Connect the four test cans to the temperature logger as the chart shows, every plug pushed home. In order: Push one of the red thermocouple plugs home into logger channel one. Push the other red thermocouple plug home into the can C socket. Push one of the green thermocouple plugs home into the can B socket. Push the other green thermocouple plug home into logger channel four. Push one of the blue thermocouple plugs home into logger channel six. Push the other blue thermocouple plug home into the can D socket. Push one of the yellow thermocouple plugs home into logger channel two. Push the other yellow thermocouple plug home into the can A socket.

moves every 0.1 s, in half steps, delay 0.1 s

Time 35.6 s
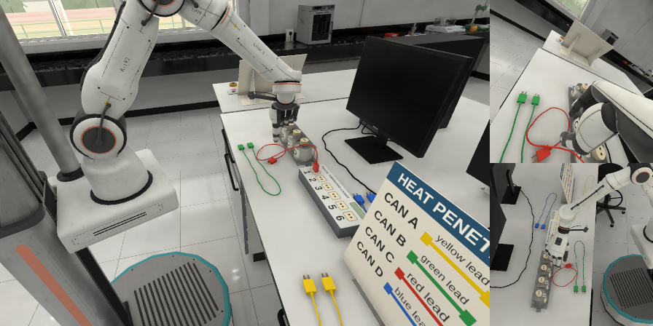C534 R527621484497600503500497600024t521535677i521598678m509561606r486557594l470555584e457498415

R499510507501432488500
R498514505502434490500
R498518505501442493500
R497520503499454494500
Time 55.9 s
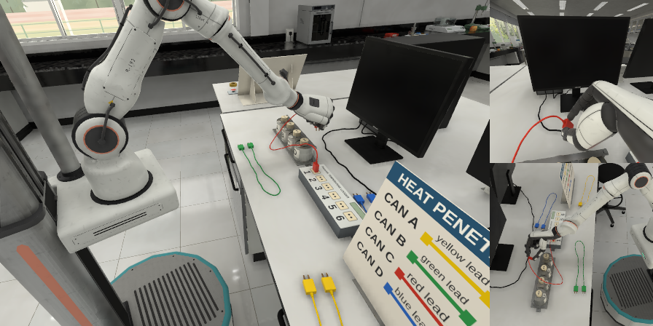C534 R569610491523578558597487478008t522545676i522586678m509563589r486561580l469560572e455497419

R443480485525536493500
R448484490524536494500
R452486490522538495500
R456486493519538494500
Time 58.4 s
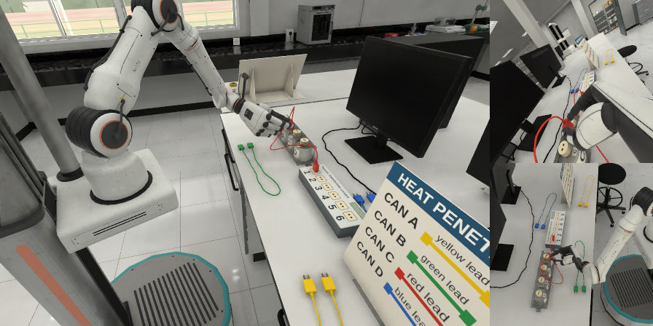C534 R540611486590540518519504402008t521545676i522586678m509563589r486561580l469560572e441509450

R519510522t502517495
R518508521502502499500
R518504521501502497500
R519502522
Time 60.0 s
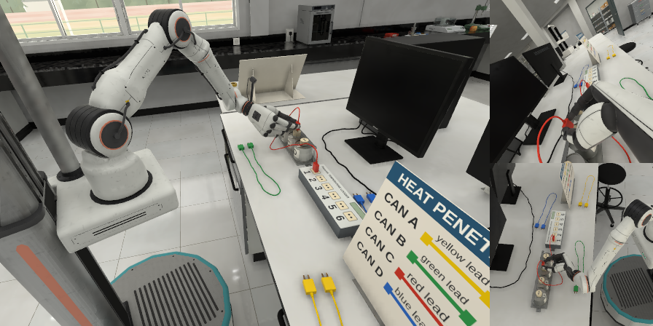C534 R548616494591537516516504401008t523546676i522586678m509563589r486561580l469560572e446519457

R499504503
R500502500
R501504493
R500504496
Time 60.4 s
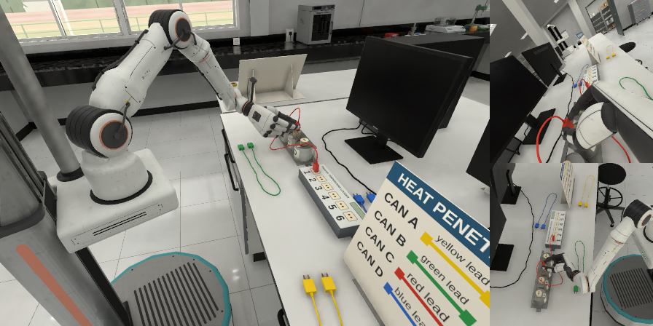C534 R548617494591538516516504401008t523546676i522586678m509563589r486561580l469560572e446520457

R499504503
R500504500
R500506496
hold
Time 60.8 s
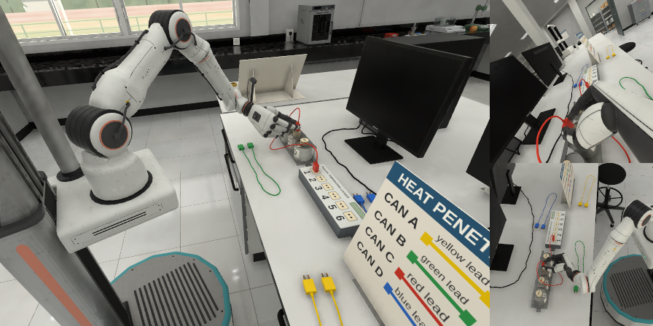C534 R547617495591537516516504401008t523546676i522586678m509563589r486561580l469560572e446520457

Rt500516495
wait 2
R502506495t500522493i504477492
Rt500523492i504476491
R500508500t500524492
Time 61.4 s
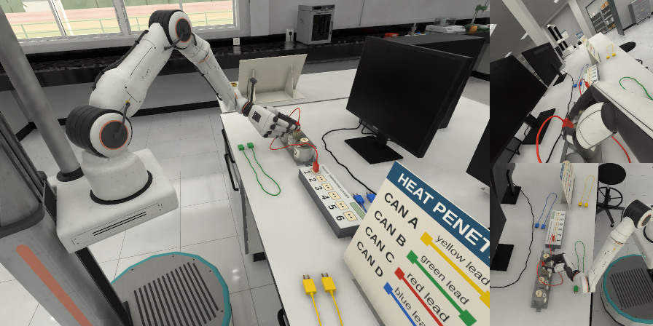C534 R548617494591537516516504401007t523546676i522586678m509563589r486561580l469560572e446520457

R500510504
R502510499
R503512492
R501512497
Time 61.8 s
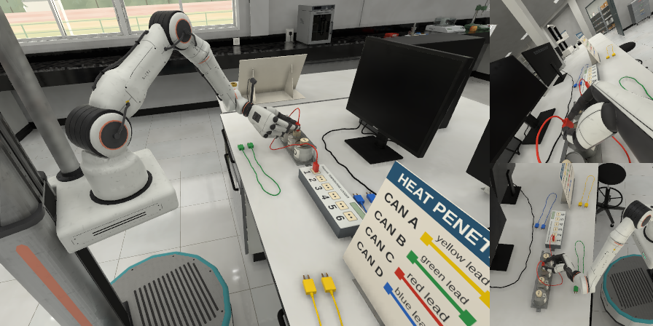C534 R548617495591537516516504401007t522546676i522586678m509563589r486561580l469560572e446520457

R500514504
R502514499
R504516494
R504516498
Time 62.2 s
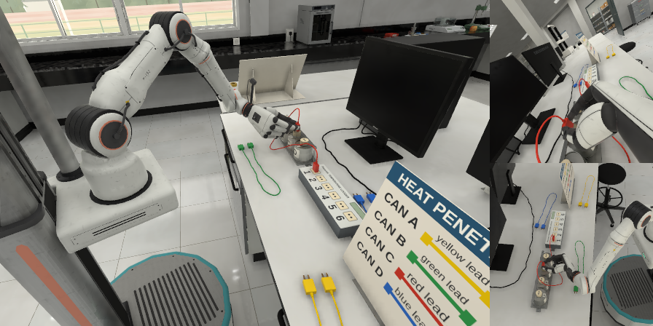C534 R547618495591537516516504401007t523546676i522586678m509563589r486561580l469560572e446521458

R502512504
R502514499
R505516496t501523492i504475491
R504516498
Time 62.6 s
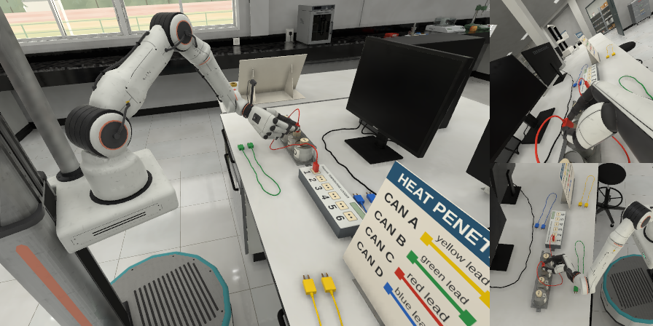C534 R547619495591537516516504401007t523546676i522586678m509563589r486561580l469560572e446522458

R504518500
hold
hold
R502506499501500502500
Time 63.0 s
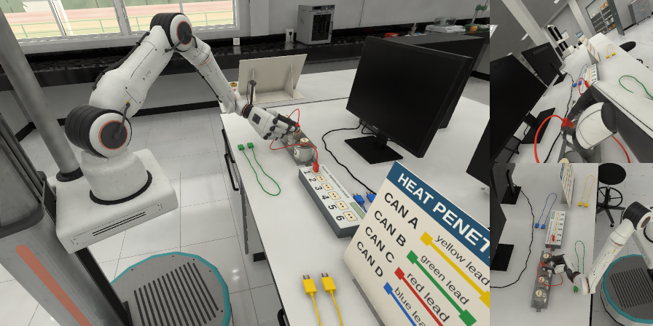C534 R547619495592537516516504401007t524547676i522586678m509564589r486561580l469560572e446522458

R501498497500500500500t500517495i503481494
R501498497t500506498i501493498
Rt501500500i500501500
Rt501499500i500501500
Rt501498500i500501500
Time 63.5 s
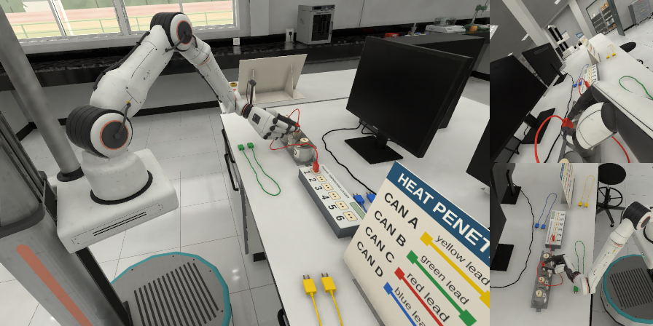C534 R547619495592537516516503401010t524545676i522589678m509564589r486561580l469560572e446521458

Rt500498500i500502500
Rt500497500i500503500
hold
Rt499498500m500500503r500498503l500499502
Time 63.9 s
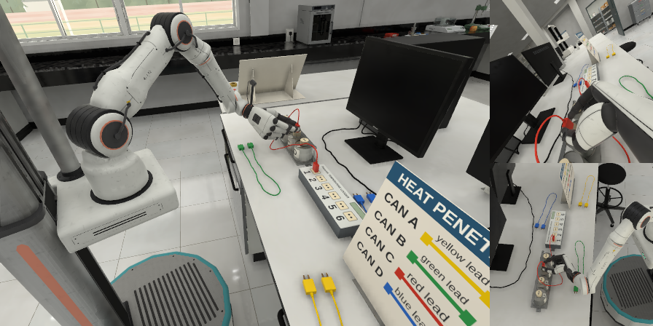C534 R547619495592537516516504401014t524542676i522591678m509564589r486561580l469560572e446521458

Ri499502500m500498510r501495505l501497507
R498496496t498498501m500500508r500498509l501498505
R488488492m500500504r500499505l501498507
R472474490t499496501i500503500m499498505r500500503l500500504
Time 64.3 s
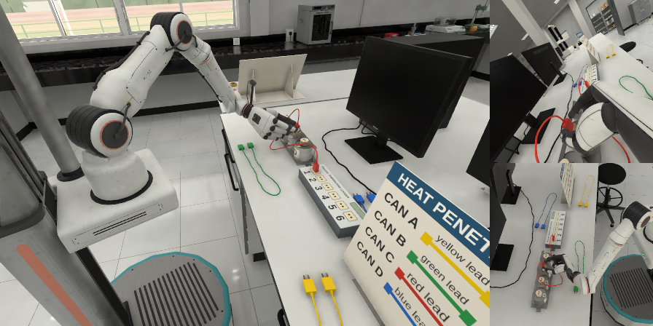C534 R546618494592537516516504401017t522540677i521594678m510563597r486557588l469557579e445520458

R453458488t499495500i500504500m499498506r500500503
R441448484498498501500r500500503l500500502
R439460485491484500500m500501503r500500503
R445480489484466498500m500501502r500500503l501499502
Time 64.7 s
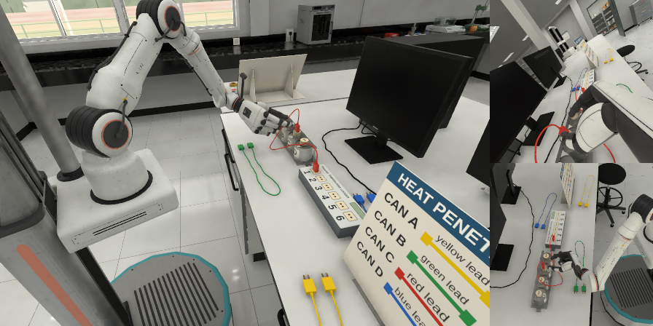C534 R534609492590538521522501402023t521535677i522598678m509561603r486557591l469557583e437509453

R459502496480454500500m500501502r500500503
R469518503480448504500
R471526504481446512500l501500501
R471526504483446521500
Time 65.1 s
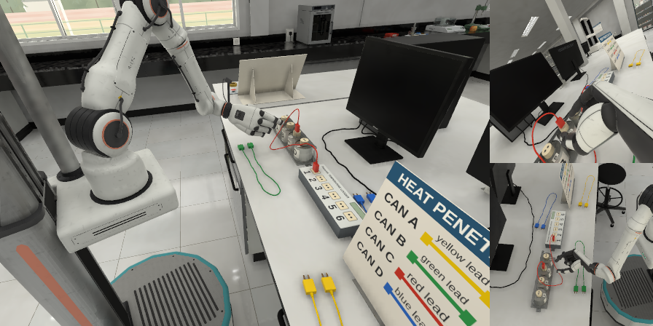C534 R526612495576546547557489418024t521535677i521598678m509561605r486557594l470556584e434501445

R470524502483448527500
R470524502483448531500
R468522501481448532500
R462518499481448530500
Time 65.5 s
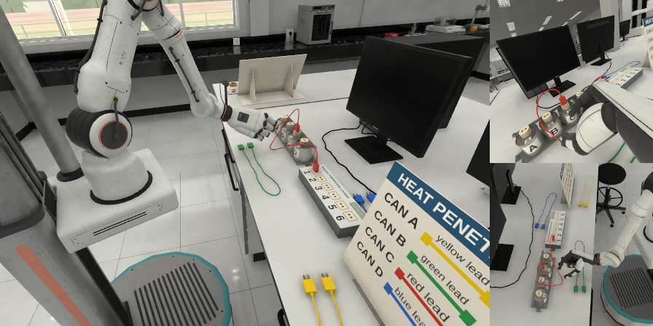C534 R519619497547563562582495443024t521535677i521598678m509561605r486557594l470556585e433494435

R457516497478448525500
R456512495478448519500
R453508492477448512500
R450508489477448508500
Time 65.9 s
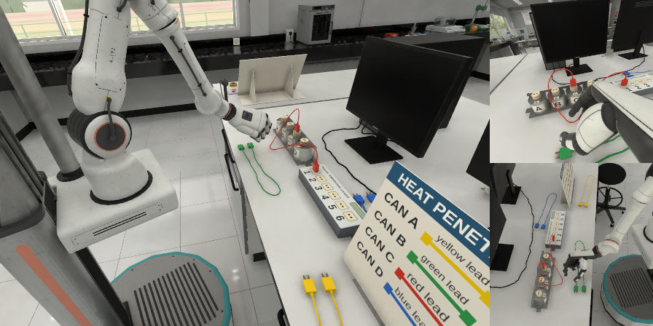C534 R506624497508580560599503483024t521535677i521598678m509561605r486557594l470556585e432487420

R449506487481452502500
R449508487483456496500
R450512491487460495500
R456520493489466496500
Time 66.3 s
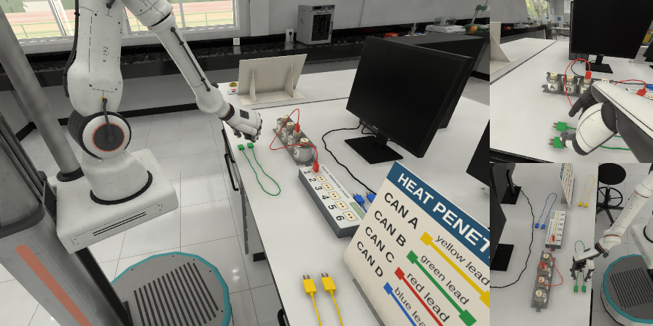C534 R494627494491587548599501516024t521535677i521598678m509561605r486557594l470556585e430485416

R465528496495474498500
R475532498497482499500
R487528499500490500500
R494518501
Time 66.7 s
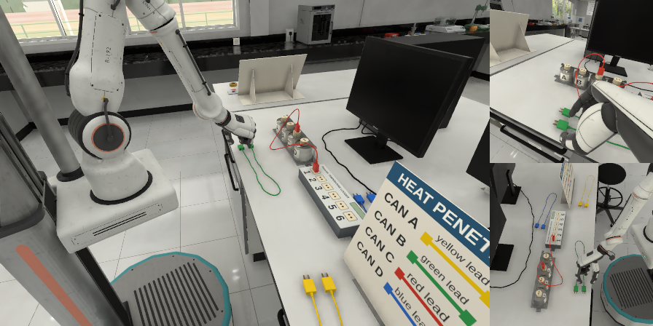C534 R488634494486589543595500530024t521535677i521598678m509561605r486557594l470556585e433487419

R500510500
R500504500500500500500
hold
R499498498
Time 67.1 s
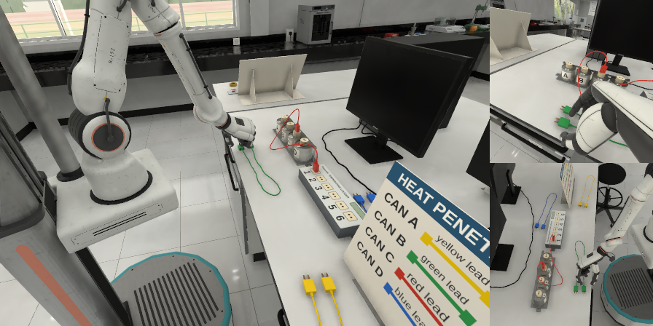C534 R487635494486589543595500531024t521535677i521598678m509561605r486557594l470556585e434487420

hold
hold
R507500510500498500500
R512502523t500503500i500496500
R510508518500498500500i500497499
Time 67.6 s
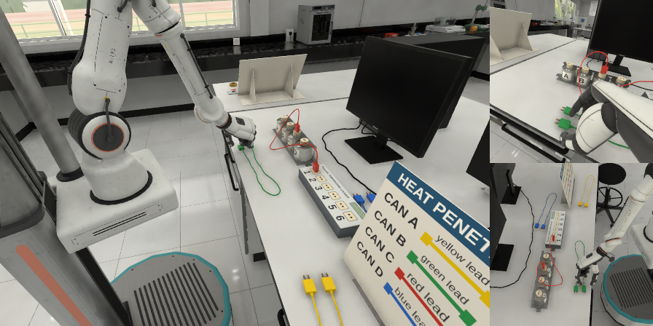C534 R489636497485589543595500531023t521535677i521598678m509561605r486557594l470556585e435488421

R502512505t501509498i501491498m500500498r500500497l500500498
R499516498t500501500i500498500m500500501r499500500l500499500
R499518498t500505499i500494499m500500499r500500499l500500499
R499518498t499498501i499502501m500501502r500500501l500500501
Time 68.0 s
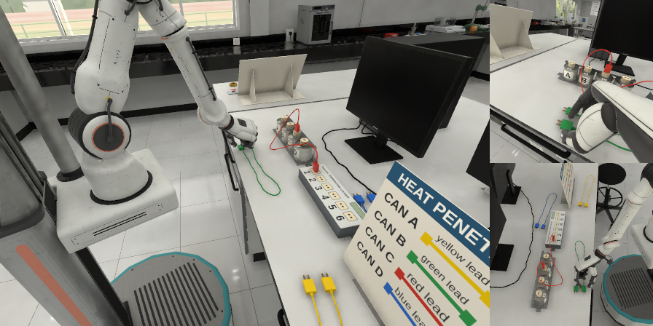C534 R489639497485589543595500532016t522540676i522593678m509561605r486557593l470555584e438491424

R499514498t500503500i500497500m500501500
R499512498t500498501i499503501m500500501r500500501
R499512498
R499512498
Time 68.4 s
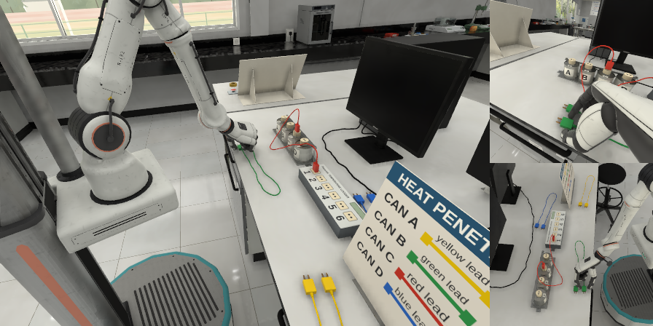C534 R489642498485589543595500532015t522541676i522592678m509562605r486557594l470556584e440492426

R498516496t499502500i499498500
Rt499504500i500496500
hold
Rt499505500i500495500
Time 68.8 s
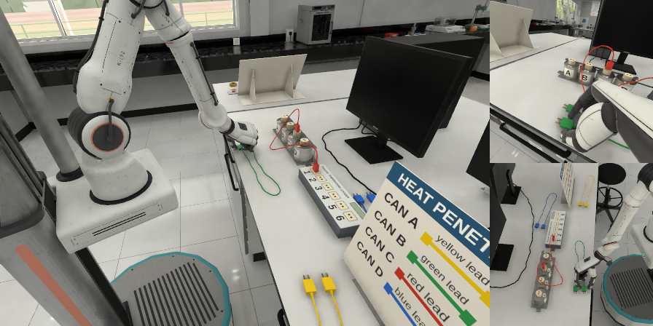C534 R490642498485589543595500532014t523541677i522591678m509561605r486557594l470556584e441492426

Rt498506500i500495500
Ri500494500
Rt498506500i501494500
Rt498507499i500497499
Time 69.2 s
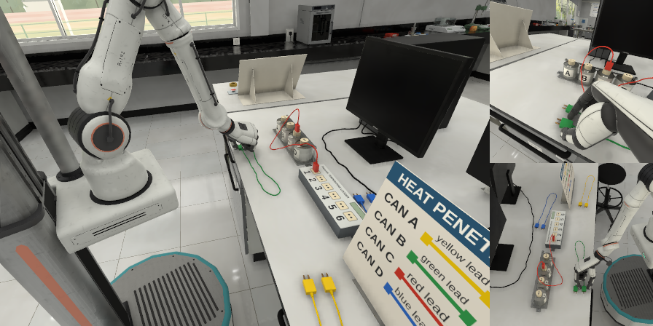C534 R490642498486589544595499532010t524544678i522588679m509561605r486557594l470556584e441492426

Rt498507498i501494498
Rt498513496i501487496m500500496r500501497l501500497
Rt499518494i502481494r500500496
Rt499519494i502481494m500500495r500500496l501501496
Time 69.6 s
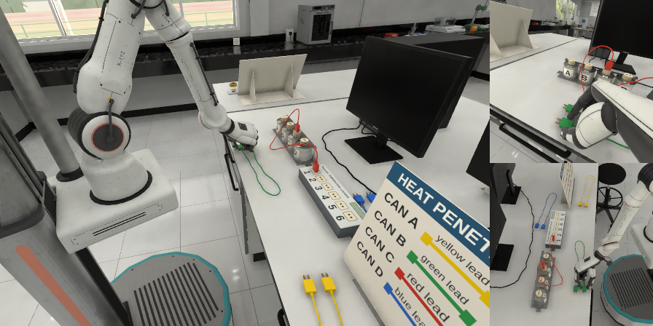C534 R490642498486589544595500532007t524546677i522586678m509562602r486557591l470556582e441492426

Rt499519494m500500495r500500496l501501496
R494510496i503482494r500500496
R494504496m500500496r500500496l500501497
R494498496m500500496r499501496l500501497
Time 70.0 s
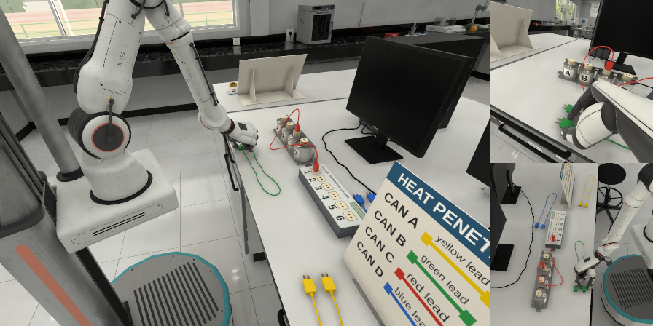C534 R490642498486589543595500532007t523546677i522586678m509562597r486557586l470557578e440492426

R497490497
R499480498t500516495i502484495m500500496r500501496l500501497
R499472498t501510497i502489497m500500496r500501496l500501497
R499470498t501509498i502491498m500500496l500501497
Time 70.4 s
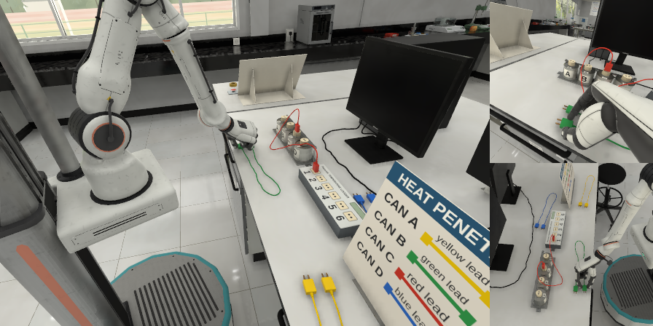C534 R489639497485589543595500532007t522546677i522586678m510562592r486558582l469559574e438490424

R499470498i501491498m500501497r499502498
R499476498m500502498
R500484500r499502499
R500492500
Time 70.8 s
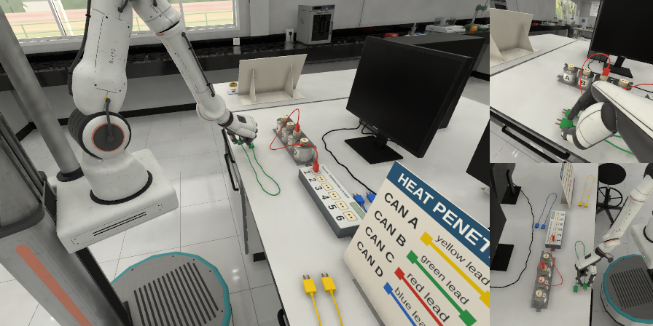C534 R489634497485589543595500532009t522545677i522587679m510564589r486560580l469559572e434488420

hold
hold
R502484499501496497500
R504468500499492492500
